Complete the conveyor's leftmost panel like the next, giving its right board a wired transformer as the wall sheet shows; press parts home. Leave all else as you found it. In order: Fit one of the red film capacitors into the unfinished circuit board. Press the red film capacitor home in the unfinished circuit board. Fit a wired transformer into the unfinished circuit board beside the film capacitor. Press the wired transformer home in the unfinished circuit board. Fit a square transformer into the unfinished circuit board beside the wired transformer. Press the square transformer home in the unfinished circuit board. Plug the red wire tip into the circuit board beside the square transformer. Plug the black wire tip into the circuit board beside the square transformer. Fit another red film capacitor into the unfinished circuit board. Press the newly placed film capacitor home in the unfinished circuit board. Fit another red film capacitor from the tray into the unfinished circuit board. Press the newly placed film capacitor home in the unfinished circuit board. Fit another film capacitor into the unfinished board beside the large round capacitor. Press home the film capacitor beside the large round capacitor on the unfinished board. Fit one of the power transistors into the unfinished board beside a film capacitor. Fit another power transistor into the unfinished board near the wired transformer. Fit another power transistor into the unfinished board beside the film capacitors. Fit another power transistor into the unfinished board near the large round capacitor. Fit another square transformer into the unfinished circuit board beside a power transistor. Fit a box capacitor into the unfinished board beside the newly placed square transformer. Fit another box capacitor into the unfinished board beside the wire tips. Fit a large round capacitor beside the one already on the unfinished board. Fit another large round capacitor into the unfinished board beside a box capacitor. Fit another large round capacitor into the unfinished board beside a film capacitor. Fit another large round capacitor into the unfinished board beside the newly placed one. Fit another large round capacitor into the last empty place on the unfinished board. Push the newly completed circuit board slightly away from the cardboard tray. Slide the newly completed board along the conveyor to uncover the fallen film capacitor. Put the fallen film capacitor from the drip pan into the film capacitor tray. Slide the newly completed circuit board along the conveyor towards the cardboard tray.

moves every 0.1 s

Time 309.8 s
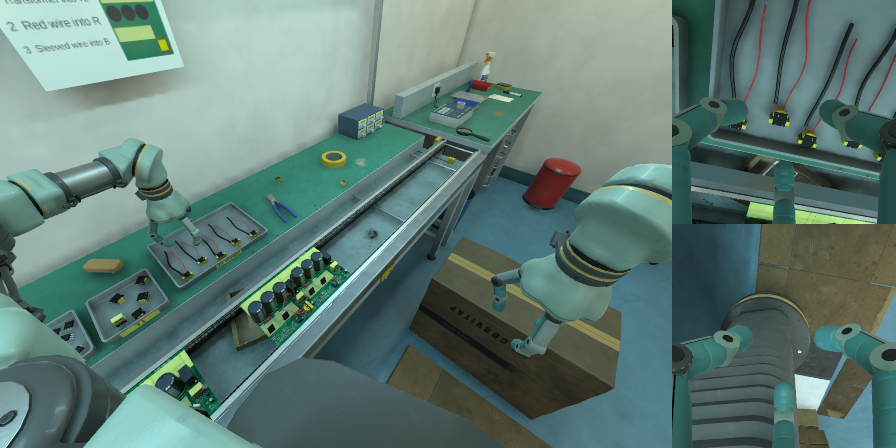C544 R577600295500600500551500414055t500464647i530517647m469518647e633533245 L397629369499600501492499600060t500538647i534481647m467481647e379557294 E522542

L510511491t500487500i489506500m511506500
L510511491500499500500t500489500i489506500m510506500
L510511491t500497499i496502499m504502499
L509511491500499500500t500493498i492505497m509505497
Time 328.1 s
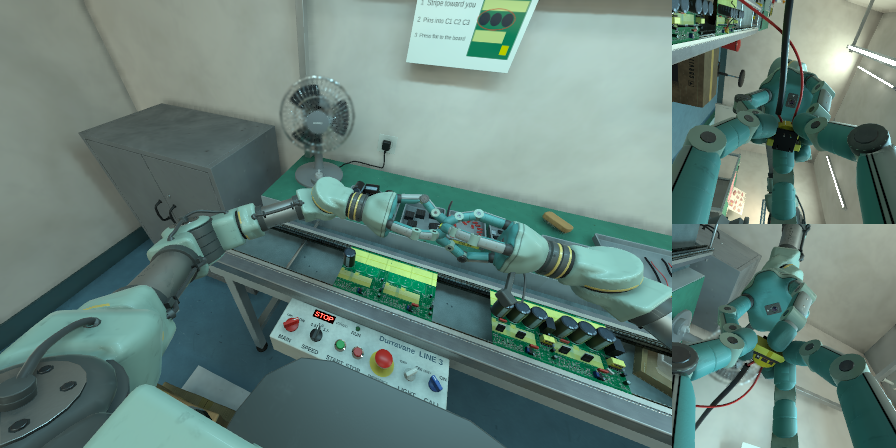C543 R557582334410501544499400501017t500468647i507504647m493505646e642588239 L553585338593500463526429565016t500517646i513493646m486491646e441591328 E522542

Rt500511496i488493492m510493493 Lt500491496i490505495m510506495
Rt500512496i487492492m511492493 Lt500490496i489506495m511507495
Rt500513496i486491491m512492492
Rt500512496
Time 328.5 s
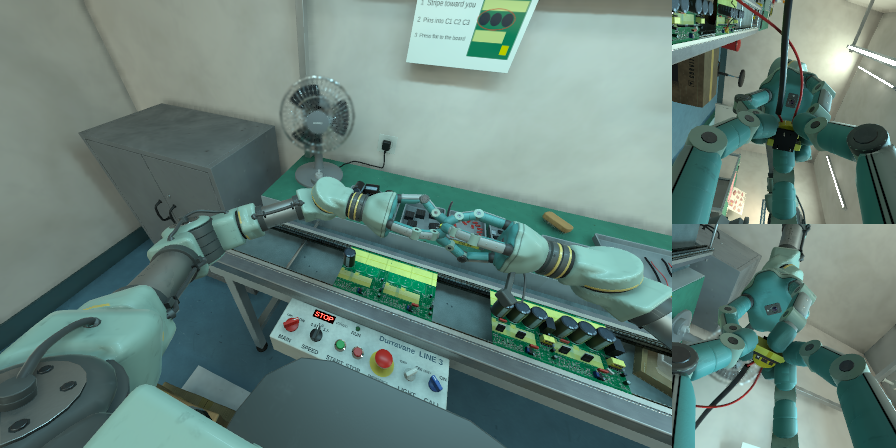C543 R557582334410501544499400501016t500468647i507504647m493506646e642588240 L553585338593500463526429565015t500517647i512493646m486492646e441591328 E522542

Li489506494
hold
hold
Lt500494497i493503496m507504496
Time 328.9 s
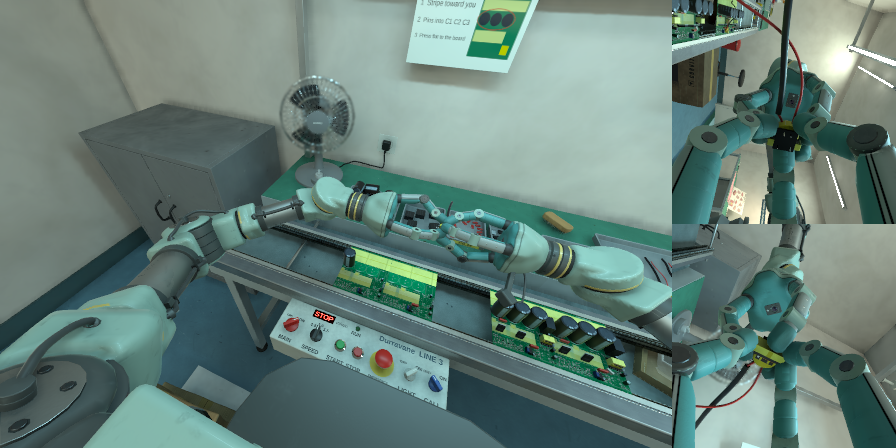C543 R557582334410501544499400501016t500469647i507504647m493506646e642588240 L553585338593500463526429565015t500517647i512493646m486492646e441591328 E522542

Lt500500499i501499499m500500499
Lt500505500i506496500m496498500
Lt500505500i507496501m495497501
Rt500510497i489492493m509492494 Lt500504500i506495501m495497501
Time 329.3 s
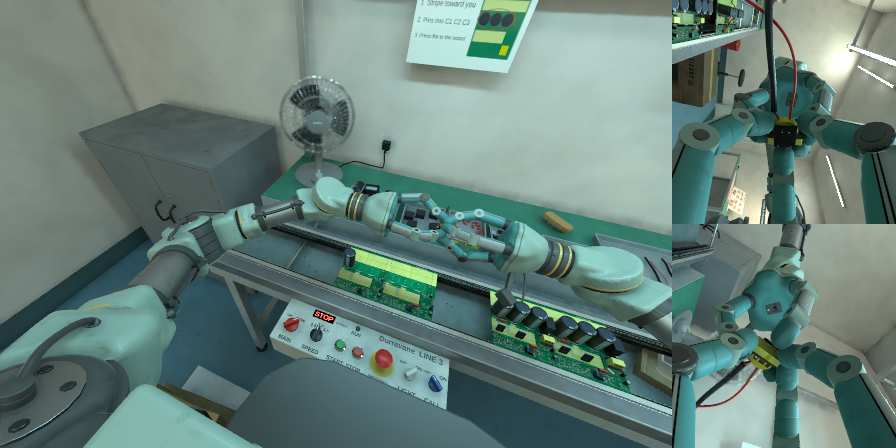C543 R557582335410501544499400501010t500470646i501499643m496507645e642588240 L553585337593500463526429565025t500521647i518491646m483490647e441591328 E522542

Rt500509497i496497498m505492496 Li505496501
Rt500504499i496502499m505493497 Li502498501m498500500
Rt500503499i494503498m506494496 Lt500498499i499500500
Ri495503499m506494496 L499502499t500497499m500501500
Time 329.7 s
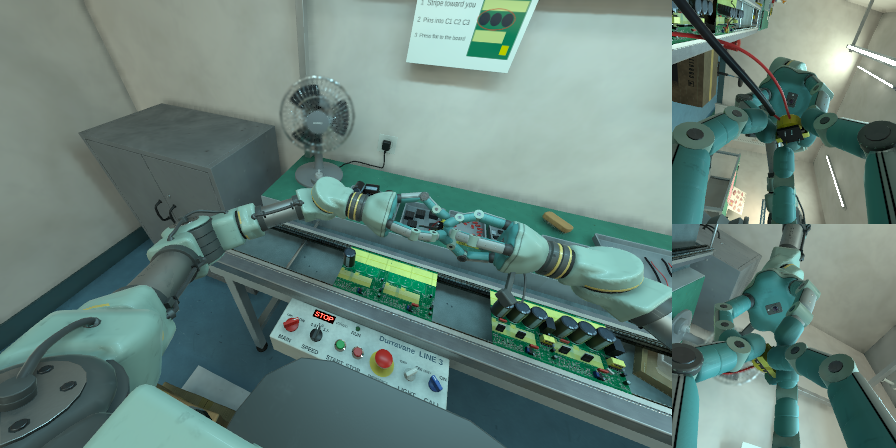C543 R557582334410501544499400501008t500475645i500494642m497505645e642588239 L553585338593500463526429565031t500524647i520488647m480489647e441591328 E522542

Rm505494496 L495502501t500502499i503498500m496498500
Rm506493496 L491501503t500510499i509495500m491495500
Rt500500501i498505501m502495498 L488501504t500511499
Rt500499501m503495498 L485501505
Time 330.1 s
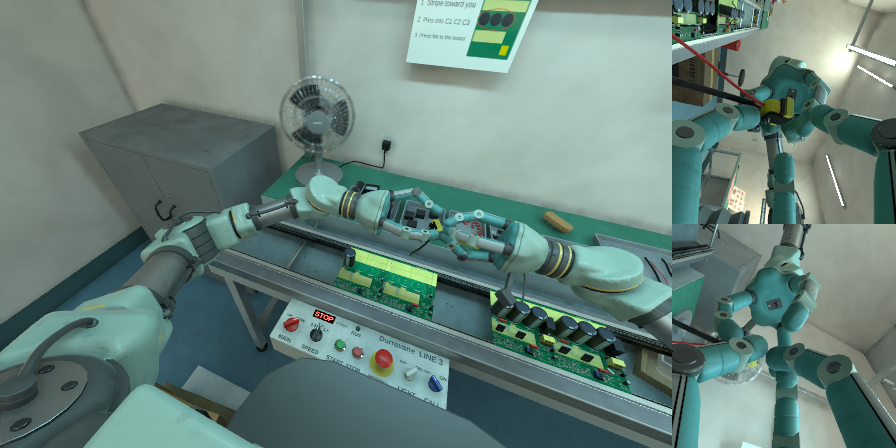C543 R557582335410501544499400500008t500477645i499494642m497505645e642588240 L549585339593500463526429565047t500533646i527484647m473485647e439591328 E522542

Rt500500501i497504501m505494497 L484501505t500502501
Rt500500502i504508505m499497502 L487501504t500499501
Rt500502502m500497502
Rt500503501 L499501499
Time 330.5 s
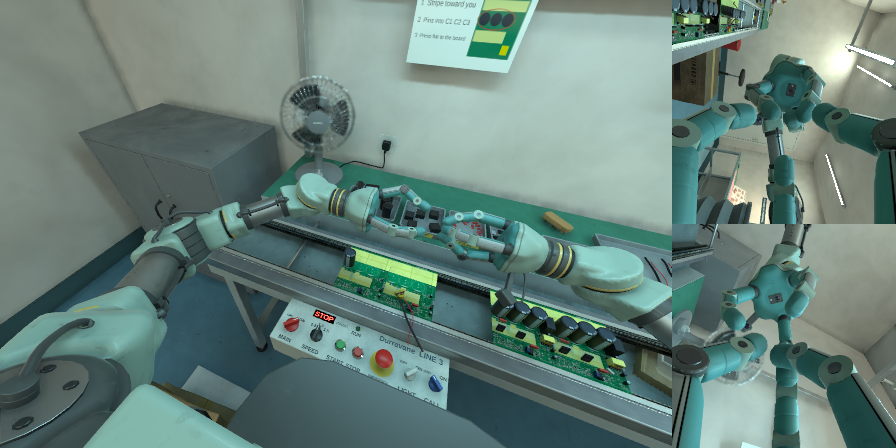C543 R557582335410501544499400500008t500477647i502497645m494506649e642588240 L544585341593500463526429565050t500533647i528483647m472484647e435590326 E522542

Rt500505500m502496499 L502501498
R502501498t500506500 L501499497500500500500
Rt500505500
Rt500505500
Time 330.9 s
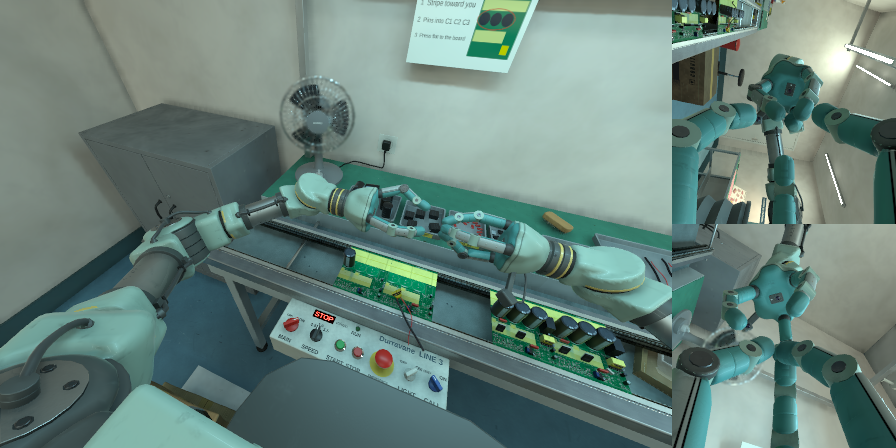C543 R557581334410501544499400500004t500483647i505499646m494505649e642588239 L544584341593499463525429565050t500533647i528483647m472484647e434590326 E522542

Rt500505500
Rt500505500
Rt500505500
Rt500506500
